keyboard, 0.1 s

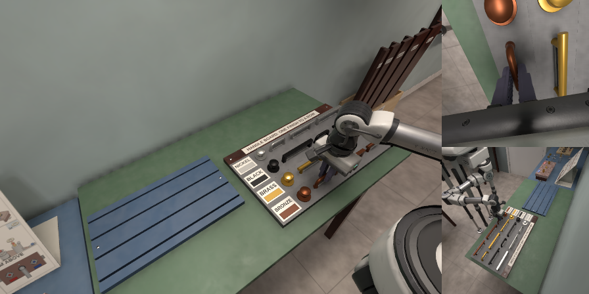R 275 551 393, -1 100 2, -54 -2 84, 10. Base. Camera 613, -6 71 70, 100 8 0

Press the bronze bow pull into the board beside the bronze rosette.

> f3 x9
